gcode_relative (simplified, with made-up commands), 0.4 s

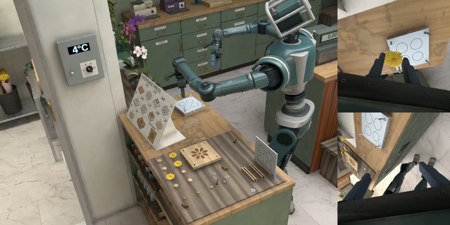R 526 -93 1070, -16 55 -82, 19 -80 -57, 110. L 563 234 1023, -1 -9 -100, 58 -81 7, 39. Base. Camera -448 1700 2034, 52 -67 -54, -82 -57 -9

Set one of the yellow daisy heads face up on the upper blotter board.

T2 G91 G1 X54.7 Y-61.5 Z-58.2 A4.3 B0.3 C2.8 S36.4
